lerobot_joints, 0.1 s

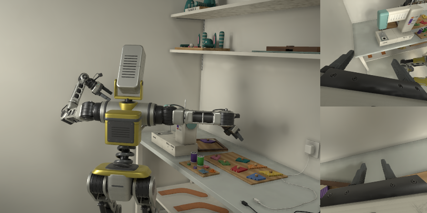R joints 89 92 -99 98 -136 65 79, 425 -633 95, 38 -60 -71, -85 -53 -1, 43. L joints 63 45 -12 90 -80 100 -46, 489 238 317, 28 -77 -57, -96 -18 -23, 110. Torso joints 320. Base. Camera -1688 -405 646, 98 13 -17, 14 -99 3
{"right_j1.pos": 89.2, "right_j2.pos": 91.6, "right_j3.pos": -98.9, "right_j4.pos": 97.9, "right_j5.pos": -136.1, "right_j6.pos": 65.0, "right_j7.pos": 78.7, "right_grip.pos": 39, "left_j1.pos": 62.7, "left_j2.pos": 44.6, "left_j3.pos": -12.5, "left_j4.pos": 90.0, "left_j5.pos": -79.6, "left_j6.pos": 99.9, "left_j7.pos": -46.4, "left_grip.pos": 100, "t1.pos": 320.1, "forward.pos": 0.0, "left.pos": 0.0, "turn_left.pos": 0.0}

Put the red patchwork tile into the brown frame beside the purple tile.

{"right_j1.pos": 88.6, "right_j2.pos": 93.6, "right_j3.pos": -97.3, "right_j4.pos": 99.9, "right_j5.pos": -135.1, "right_j6.pos": 75.4, "right_j7.pos": 87.2, "right_grip.pos": 39, "left_j1.pos": 62.7, "left_j2.pos": 44.6, "left_j3.pos": -12.4, "left_j4.pos": 90.0, "left_j5.pos": -79.6, "left_j6.pos": 99.9, "left_j7.pos": -46.4, "left_grip.pos": 100, "t1.pos": 320.1, "forward.pos": -0.1, "left.pos": 0.0, "turn_left.pos": 0.0}
